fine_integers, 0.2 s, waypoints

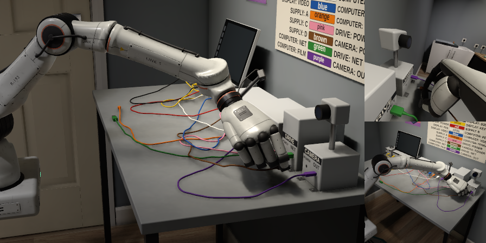R 767 -442 835, 42 -19 -89, -7 -98 17, 0, tips 24 52 154, 26 80 157, 9 64 89, -14 62 78, -32 60 72. Base. Camera 268 -1483 1327, 23 92 -31, 97 -24 -1
76673,-44158,83504,28865,-449,6414,0,2435,5240,15450,2607,7997,15701,892,6447,8859,-1411,6174,7849,-3150,6009,7169,0,0,0

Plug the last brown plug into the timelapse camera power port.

78924,-44206,83227,28790,-298,6474,31,2635,6740,14699,2901,6497,14849,894,6445,8869,-1466,6176,7872,-3083,6009,7212,8,4,0
